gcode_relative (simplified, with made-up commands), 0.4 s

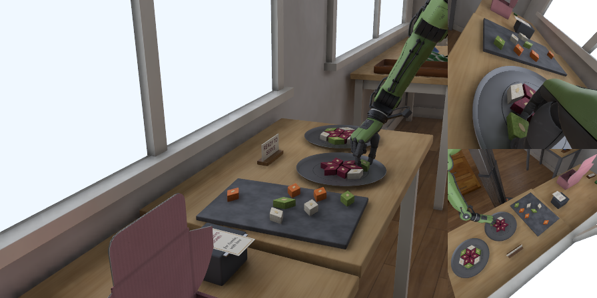R 55 -548 26, 3 5 -100, 97 23 4, 18, tips 14 25 124, 15 72 125, 6 44 67, -10 42 59. Base. Camera 880 728 622, -25 -90 -34, -96 29 -5

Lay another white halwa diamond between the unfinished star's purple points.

G91 G1 X5.6 Y1.1 Z8.3 A3.1 B-11.0 C0.0 S19.9
M100 (thumb) 0.8 -1.8 0.0
M100 (index) -0.1 -1.6 0.0
M100 (middle) 0.0 -1.0 5.1
M100 (ring) 0.0 -1.0 4.1
